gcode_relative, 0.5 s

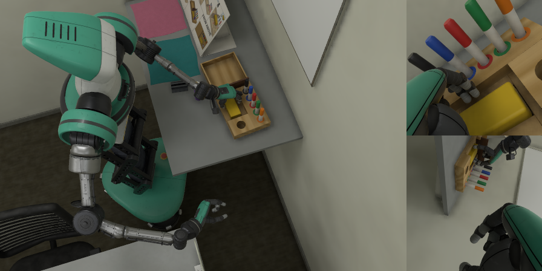R 493 -355 174, 88 22 -42, -24 97 1, 17, tips 15 24 124, 15 69 126, 6 44 74, -10 40 66, -21 39 59. L 478 180 48, 12 6 -99, -88 -46 -14, 60, tips 15 -9 124, 24 -84 125, 6 -84 125, -10 -40 66, -22 -39 59. Base. Camera 522 -734 1761, -8 39 -92, 99 11 -4

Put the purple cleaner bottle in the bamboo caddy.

T1 G91 G1 X0.0 Y0.0 Z0.0 A0.0 B0.0 C0.0 S17.3
T2 G91 G1 X-2.2 Y0.2 Z31.0 A0.0 B0.0 C-1.0 S60.1
